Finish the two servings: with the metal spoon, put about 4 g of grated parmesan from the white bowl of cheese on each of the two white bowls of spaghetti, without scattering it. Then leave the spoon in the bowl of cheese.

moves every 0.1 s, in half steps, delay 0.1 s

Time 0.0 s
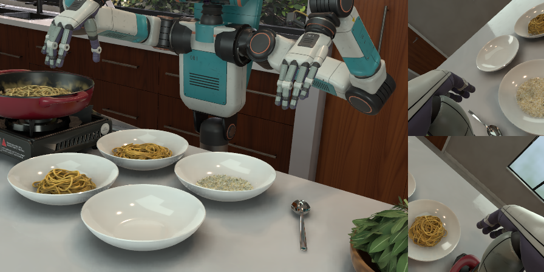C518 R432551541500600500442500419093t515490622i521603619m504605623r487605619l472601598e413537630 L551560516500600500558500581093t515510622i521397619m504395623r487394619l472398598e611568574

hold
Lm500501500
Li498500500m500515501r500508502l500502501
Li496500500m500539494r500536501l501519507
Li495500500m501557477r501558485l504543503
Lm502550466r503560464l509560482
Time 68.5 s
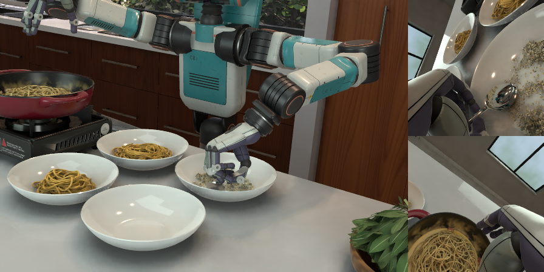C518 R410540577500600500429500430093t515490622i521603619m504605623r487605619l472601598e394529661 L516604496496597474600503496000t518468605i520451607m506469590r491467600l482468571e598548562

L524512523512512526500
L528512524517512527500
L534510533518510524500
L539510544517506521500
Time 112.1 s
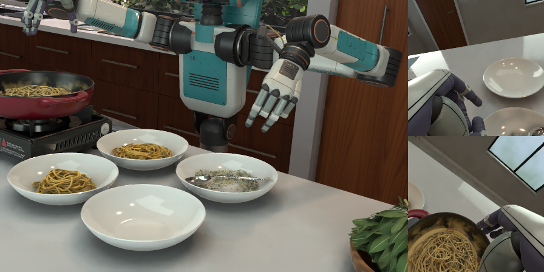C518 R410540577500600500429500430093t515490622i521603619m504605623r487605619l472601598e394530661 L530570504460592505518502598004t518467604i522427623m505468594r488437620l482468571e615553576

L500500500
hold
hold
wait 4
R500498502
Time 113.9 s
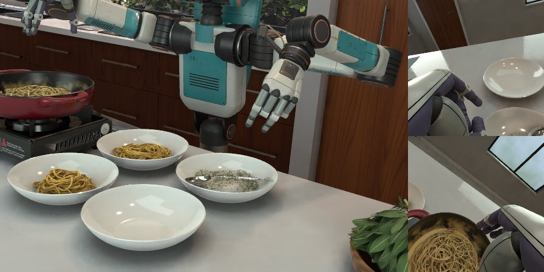C518 R410540577500600500429500430093t515490622i521603619m504605623r487605619l472601598e394530661 L530570504460592505517503598004t518467604i522427623m505468594r488437620l482468571e615553577

hold
hold
hold
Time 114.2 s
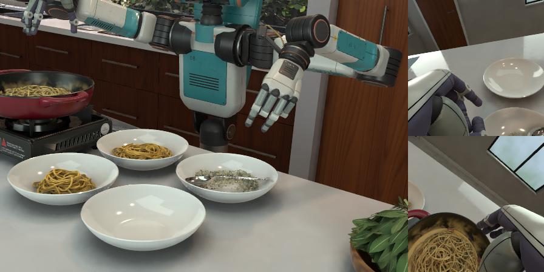C518 R410540577500600500429500430093t515490622i521603619m504605623r487605619l472601598e394530661 L530570505460592505517503598004t518467604i522427623m505468594r488437620l482468571e615553576

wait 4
R500500502
hold
L502498501
R500500500
R498500500 L498500499
hold
hold
hold
L500500502
R502498500
L502498501
done
